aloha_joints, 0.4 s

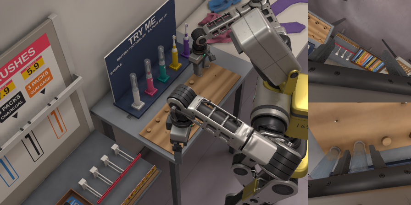R joints 75 73 -95 106 80 -73 56, 387 -364 51, 0 0 -100, 37 93 0, 44. L joints 11 138 16 100 143 -103 19, 292 341 476, 0 0 -100, 0 100 0, 110. Torso joints 424. Base. Camera 114 1000 1514, 23 -59 -77, -96 -27 -8
[0.191, 2.406, 0.275, 1.740, 2.500, -1.806, 0.327, 1.00, 1.308, 1.281, -1.659, 1.848, 1.402, -1.267, 0.970, 0.40, 0.424, 0.000, 0.000, 0.000]

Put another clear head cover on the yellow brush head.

[0.190, 2.406, 0.275, 1.740, 2.500, -1.806, 0.327, 1.00, 1.309, 1.283, -1.659, 1.849, 1.402, -1.268, 0.970, 0.24, 0.424, 0.000, 0.000, 0.000]
